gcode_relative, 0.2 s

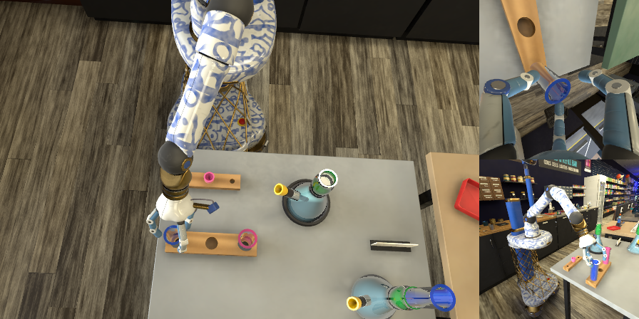R 714 -138 143, 51 -11 -85, 62 -64 45, 70, tips 0 -43 146, 37 22 146, -37 22 146. Camera 876 -32 1082, -35 7 -93, 9 100 5

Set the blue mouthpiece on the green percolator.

G91 G1 X0.1 Y-0.1 Z-18.9 A0.0 B0.0 C0.0 S70.0
